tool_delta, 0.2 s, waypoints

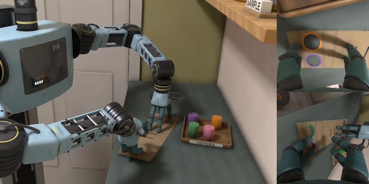R 16 536 873, 28 70 66, 27 -72 64, 46, tips 19 -33 131, 19 29 131, -19 29 131, -19 -30 131. L 105 580 1083, 1 100 0, -40 0 -92, 112, tips 19 66 131, 19 -66 131, -19 -66 131, -19 66 131. Base. Camera 593, 1 39 92, 100 -3 0

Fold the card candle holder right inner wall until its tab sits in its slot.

R499496518492500500516t499493500i500509500m500509501r500492500 L500500509500499500490t500499500i500508503m500510504r500496501 B500500500
